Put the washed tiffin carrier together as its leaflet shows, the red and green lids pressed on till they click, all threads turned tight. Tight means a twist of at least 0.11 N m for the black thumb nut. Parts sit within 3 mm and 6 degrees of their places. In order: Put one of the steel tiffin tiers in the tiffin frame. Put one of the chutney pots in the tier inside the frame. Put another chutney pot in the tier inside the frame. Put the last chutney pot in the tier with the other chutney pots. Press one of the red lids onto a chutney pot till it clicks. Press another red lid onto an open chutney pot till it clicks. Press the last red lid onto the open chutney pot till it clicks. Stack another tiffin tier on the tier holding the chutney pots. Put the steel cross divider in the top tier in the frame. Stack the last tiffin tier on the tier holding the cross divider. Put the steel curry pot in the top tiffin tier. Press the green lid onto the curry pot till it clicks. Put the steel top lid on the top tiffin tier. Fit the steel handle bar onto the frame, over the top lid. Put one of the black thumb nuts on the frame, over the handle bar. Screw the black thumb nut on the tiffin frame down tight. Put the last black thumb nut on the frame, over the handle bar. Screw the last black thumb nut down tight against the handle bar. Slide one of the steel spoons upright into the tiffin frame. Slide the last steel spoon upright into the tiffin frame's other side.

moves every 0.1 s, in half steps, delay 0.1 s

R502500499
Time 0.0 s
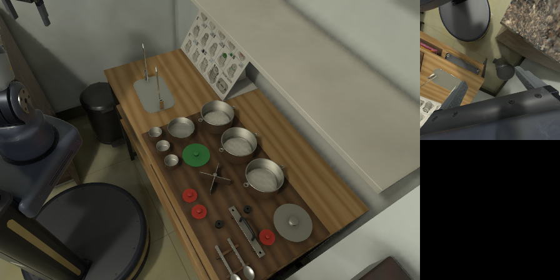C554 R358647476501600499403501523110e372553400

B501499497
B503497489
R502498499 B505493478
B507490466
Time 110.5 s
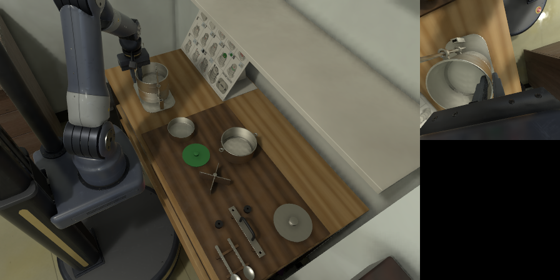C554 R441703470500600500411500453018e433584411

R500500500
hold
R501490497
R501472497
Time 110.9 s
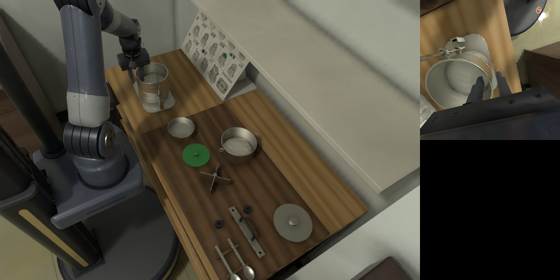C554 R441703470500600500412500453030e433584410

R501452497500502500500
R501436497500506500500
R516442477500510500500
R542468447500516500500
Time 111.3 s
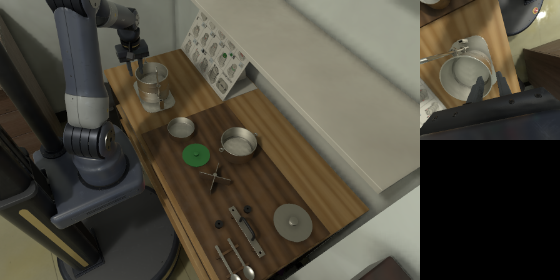C554 R441692470500600500410500456030e432581404

R560492425500518500500
R565508418500518500500
R566516416500518500500
R565518417499516498500
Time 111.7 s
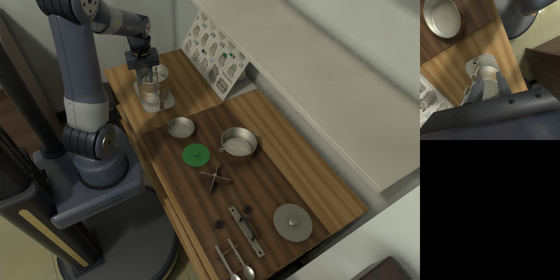C554 R454691454500600501405500469030e434577393

R565520417499516498500
R565520417499516498500
R565520417499516498500
R567518418499516498500
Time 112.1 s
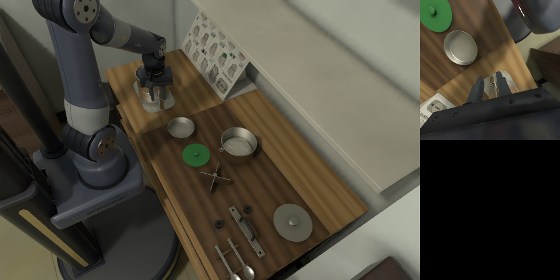C554 R468695436500600500402500481030e437576385

R567520418500516500500
R567520418499516498500
R566520416497516499500
R565518417497516499500
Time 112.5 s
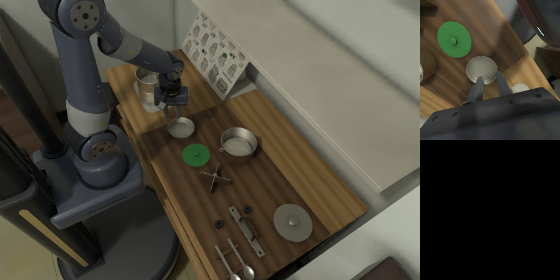C554 R482700418500600501400500493030e440576381

R565518418499516498500
R565518418499516498500
R568518415497516499500
R569516417497516499500
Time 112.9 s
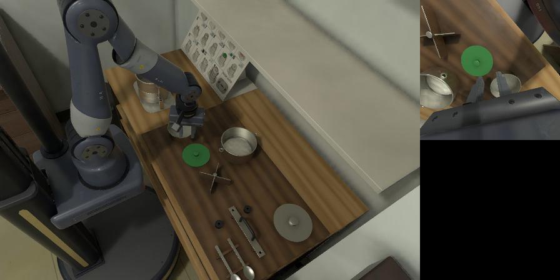C554 R496703400500600501400500505030e448577379

R569514417499516498500
R566514416499516498500
R564514419497516499500
R560512425497514499500
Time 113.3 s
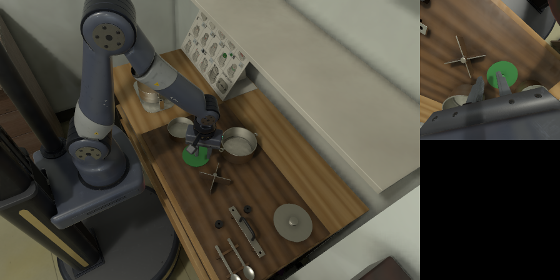C554 R510707382500600501402500517030e458579375

R549510439497512499500
R535506457499508498500
R521504475499506498500
R508502489
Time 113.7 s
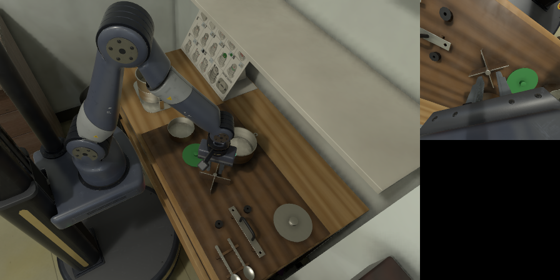C554 R519709370500600501403500525030e466583370

hold
hold
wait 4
R498500501
R497500504
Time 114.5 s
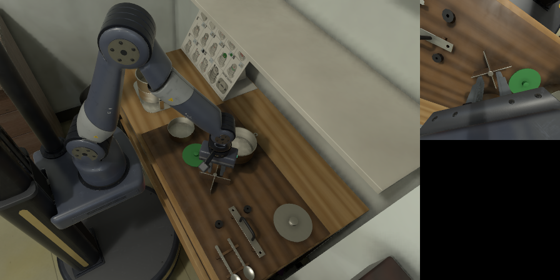C554 R520709370500600500403500526030e467583369

hold
hold
hold
R499514498
R499530498
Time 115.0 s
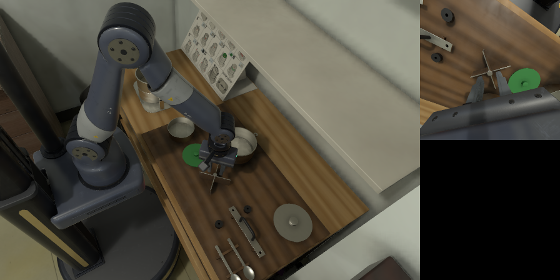C554 R520709370501600500403501526030e467583370

R499534498
R499528498
R497516499
hold
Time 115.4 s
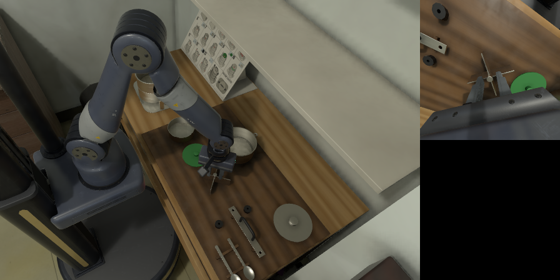C554 R520716370500600500403500526030e472586370

hold
hold
R500500500500498500470
hold
R500498500500500500500
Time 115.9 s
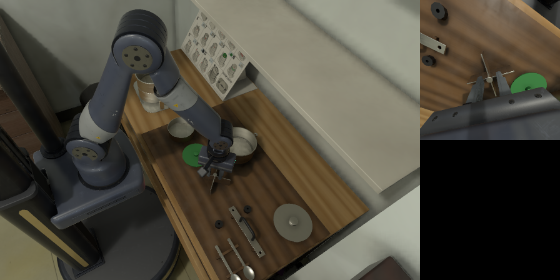C554 R519716370500600500403500526027e473586370

hold
hold
hold
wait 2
R495484503
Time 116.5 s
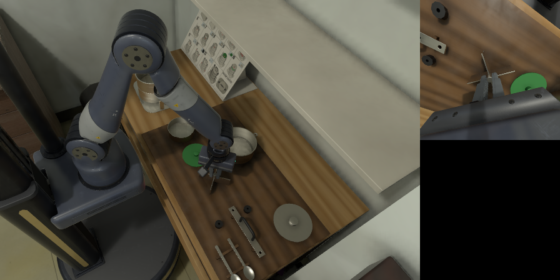C554 R520716370500600500403500526013e473586370

R487468510500502500500
R468456526500508500500
R451452541500512500500
R440448550500512500500
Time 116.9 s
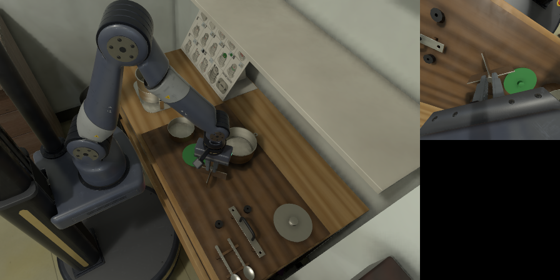C554 R515709374501600500404501529013e466582371

R433446554501514502500
R432446557501514502500
R432446558503514501500
R434448562503516501500
